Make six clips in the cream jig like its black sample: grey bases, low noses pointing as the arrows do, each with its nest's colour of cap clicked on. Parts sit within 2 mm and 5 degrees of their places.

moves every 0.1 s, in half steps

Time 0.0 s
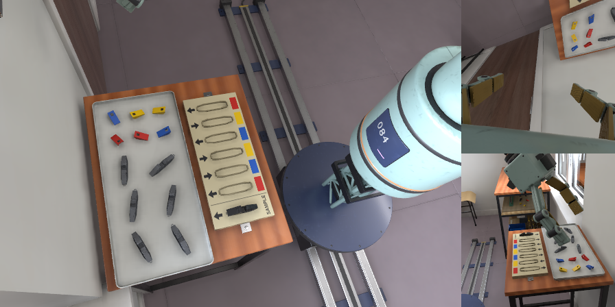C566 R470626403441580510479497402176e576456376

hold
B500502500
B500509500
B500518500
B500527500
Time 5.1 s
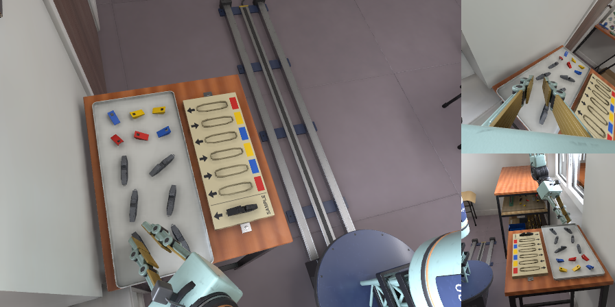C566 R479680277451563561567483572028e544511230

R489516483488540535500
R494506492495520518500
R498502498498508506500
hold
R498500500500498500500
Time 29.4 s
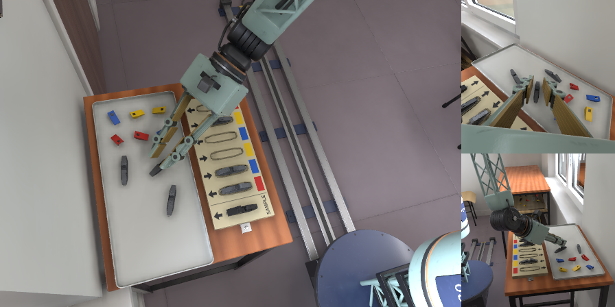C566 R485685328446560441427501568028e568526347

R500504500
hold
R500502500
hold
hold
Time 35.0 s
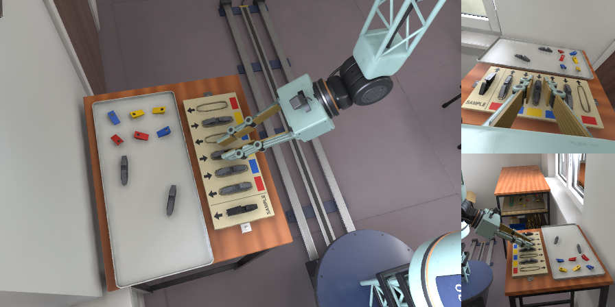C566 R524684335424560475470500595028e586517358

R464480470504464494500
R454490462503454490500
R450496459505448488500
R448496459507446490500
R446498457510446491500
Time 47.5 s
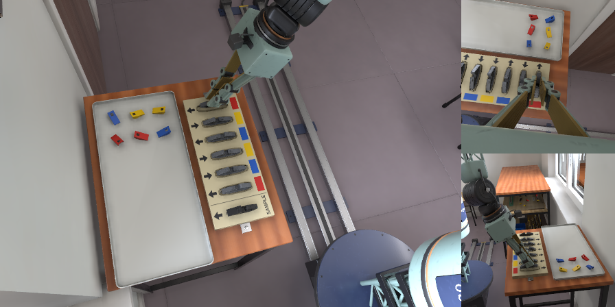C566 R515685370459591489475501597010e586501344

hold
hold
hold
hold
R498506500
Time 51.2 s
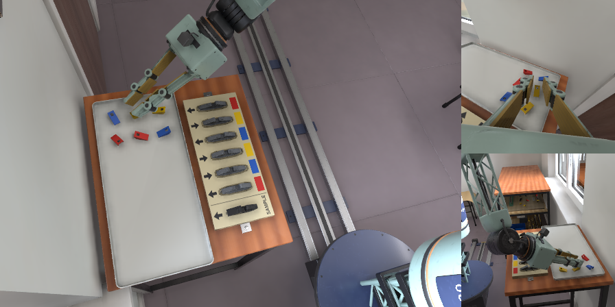C566 R467686363430553452443500582028e571542359

R500510500
R500518500
R498524500
R500524500
R500518500
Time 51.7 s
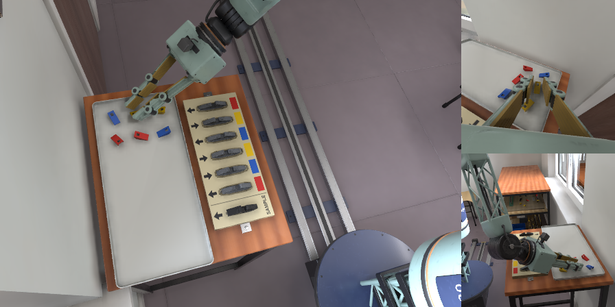C566 R467691363430553452443500582028e570545360

R500512500502502500500
hold
hold
hold
R500500500500500500472
hold
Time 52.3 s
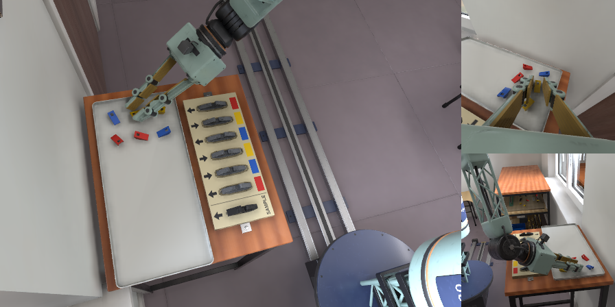C566 R466692363430553453444499583028e569546360

hold
hold
hold
hold
hold
hold
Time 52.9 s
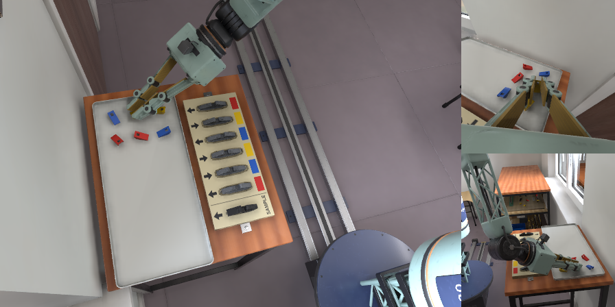C566 R466692363430553453444499583015e569546360

R500484500
R504466500
R518454499500502498500
R538456498500506496500
R578468496502512496500
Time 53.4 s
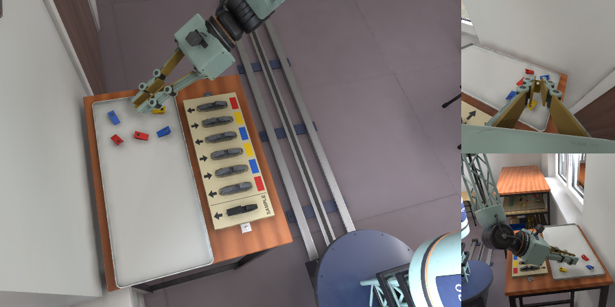C566 R471684363429554455446500584015e573536359

R614482494502516494500
R634492493502520494500
R640498491500520492500
R640504491499518490500
R634508491499518490500
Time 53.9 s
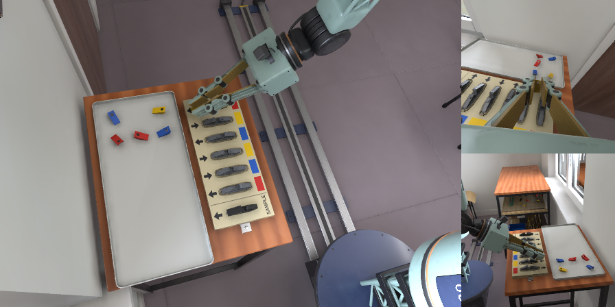C566 R506681361423558473466499594015e589518362

R610510492499514490500
R580512494500510492500
R542512498
R514510499
hold
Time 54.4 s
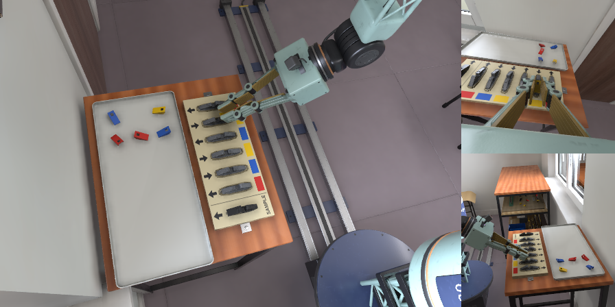C566 R524684360424561479474500597015e597515366

R498502500500500498500
R500500502500502500500
hold
R500500500
hold
R498504500500502500500
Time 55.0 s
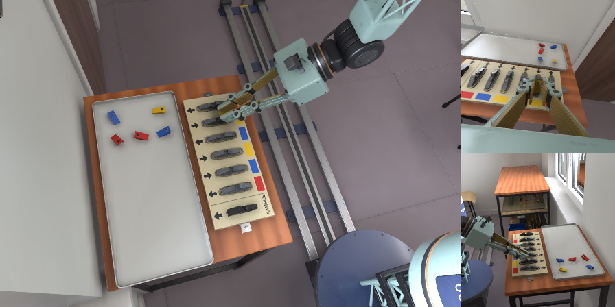C566 R524684360424561480475500597015e597515366

R498508500
R500512500
R500514500
R500510500
hold
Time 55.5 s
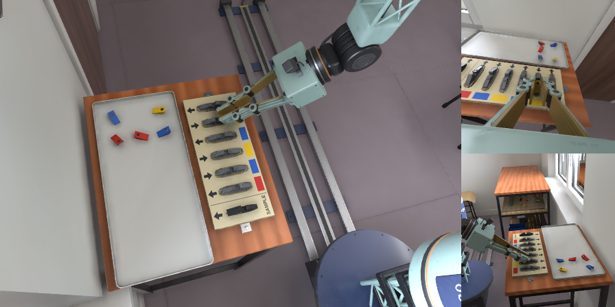C566 R524687360423561480475500597015e596518367

hold
hold
R500510500
R500516500
R500520500
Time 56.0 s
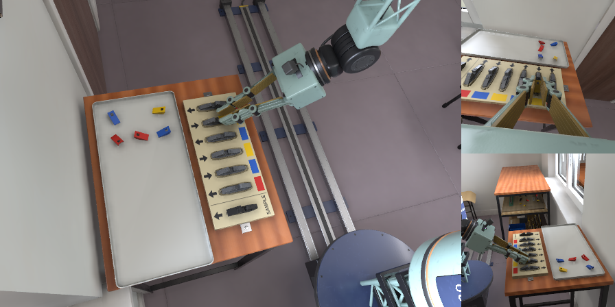C566 R524688360423561480475500597015e595519368

R500522500
hold
hold
R500514500
R500506500
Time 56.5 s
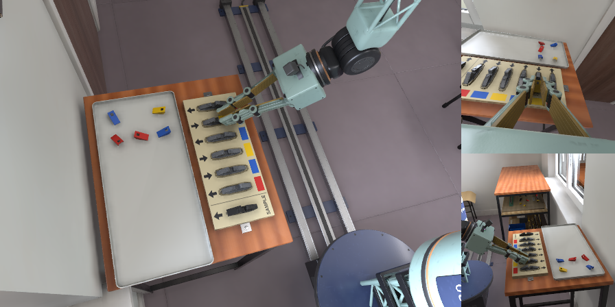C566 R524688360422560480475500597015e595520369

R500500500
R500494500
R500494500
hold
hold
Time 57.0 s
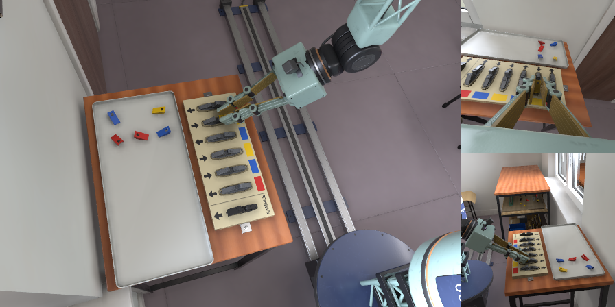C566 R524688360424562481475500597015e596518367

R500504500
R500506500
R500506500
R500504500500502500512
hold
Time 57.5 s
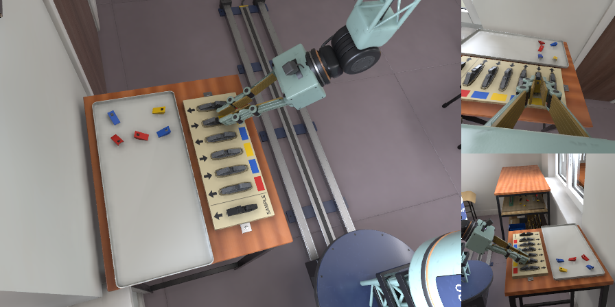C566 R524688360423561481476500597015e595519368

hold
hold
hold
R500500500
hold
hold
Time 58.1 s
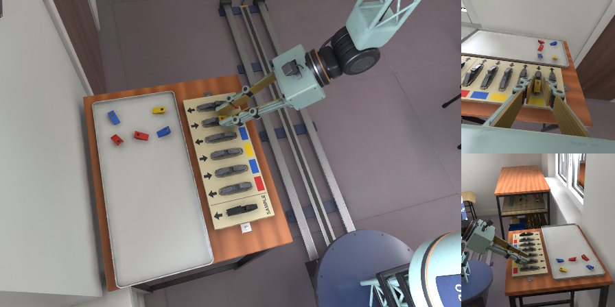C566 R524689360423561481476500597028e595519368

R500490500
R498478498
R484470495500496500500
R462472492500494498500
R427480484500490498500
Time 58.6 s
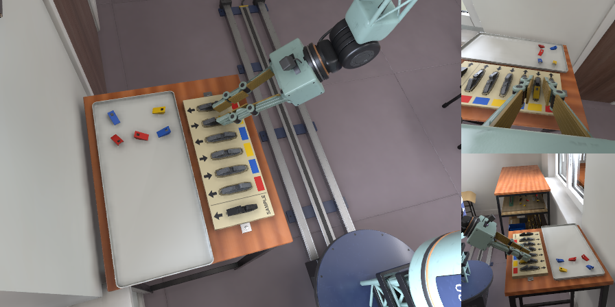C566 R520683359424562479474500597028e594514363

R396488473502486498500
R376502468502484496500
R376508468502484498500
R399512475502486500500
R427516484502492500500
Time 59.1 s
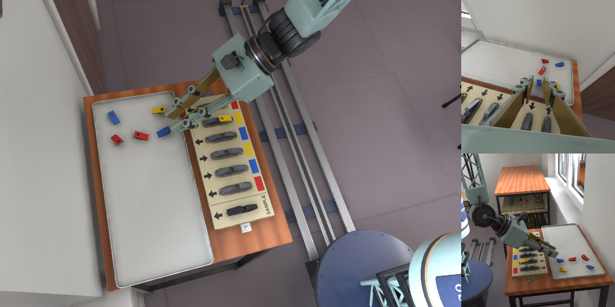C566 R490684352430564469460501591028e577518351

R461514490
R486510497500500504500
R500504500
hold
hold
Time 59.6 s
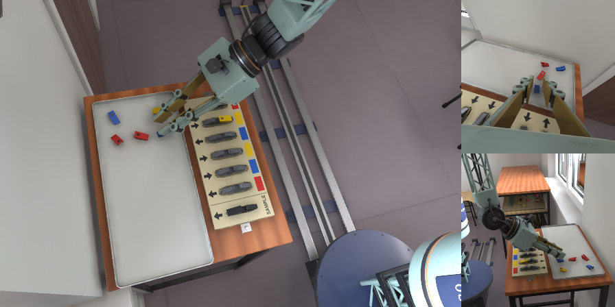C566 R485686350430564467458500591028e574521350

hold
R500510500
R500518500
R500524500
R500524500
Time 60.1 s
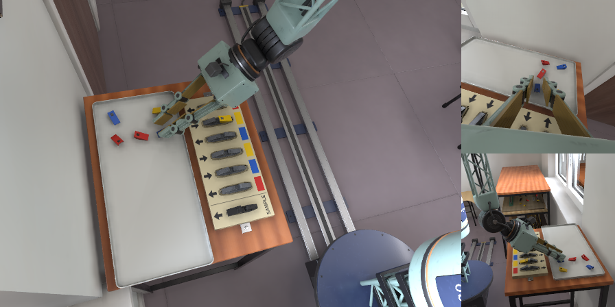C566 R485689350430564467458500591028e573524351

R500518500
R500512500
hold
hold
hold
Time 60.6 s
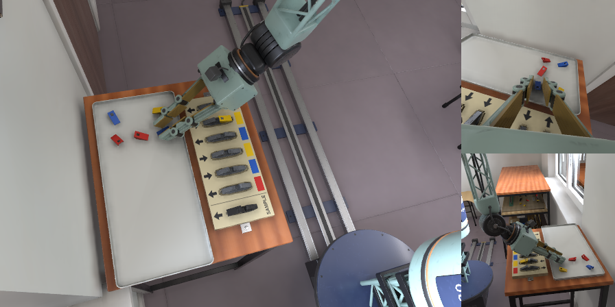C566 R485692350430564467458500591028e572526352

R500500500502500500472
hold
hold
hold
hold
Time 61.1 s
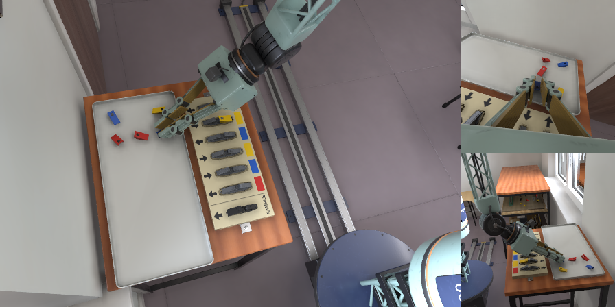C566 R485692350430564468458499591016e572526352

hold
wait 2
R500484500
R502466500
R516454497498502500500
R532456496498506500500
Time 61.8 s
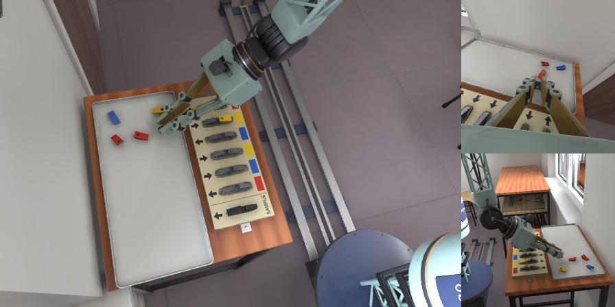C566 R486686350430564469459500591015e574521350

R562468493496508504500
R588484489496512508500
R604498489495514510500
R603506487494512508500
R585512488494510506500
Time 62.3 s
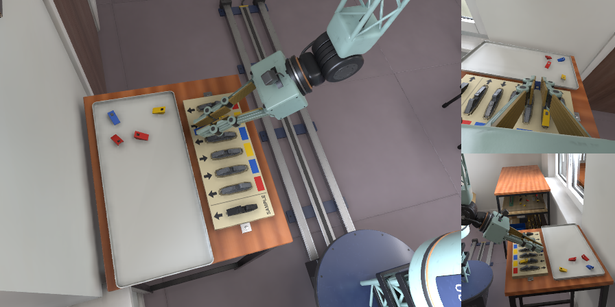C566 R509682347422558477471499596015e585515356

R562514491496506504500
R534514494498502502500
R514510499
R502506500
hold
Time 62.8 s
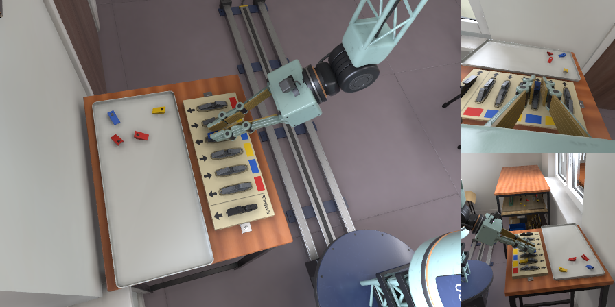C566 R518684346420556479474500597015e588519362

hold
R500504500
R498508500
R498514500498500500500
R500514500
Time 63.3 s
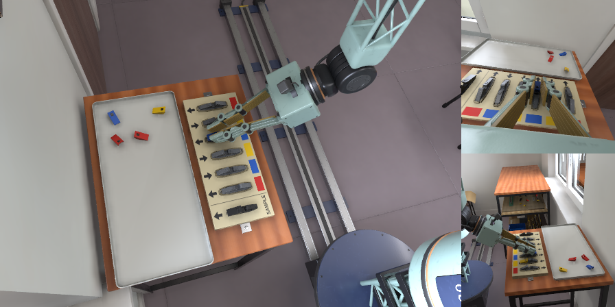C566 R518686346420556478474500597015e587520362

hold
R500504500
hold
hold
R500508500
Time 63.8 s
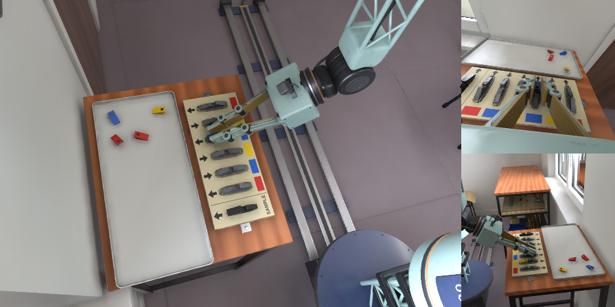C566 R518687346420556478474501597015e587522363

R500516500
R500518500
R500522500
R500522500
hold
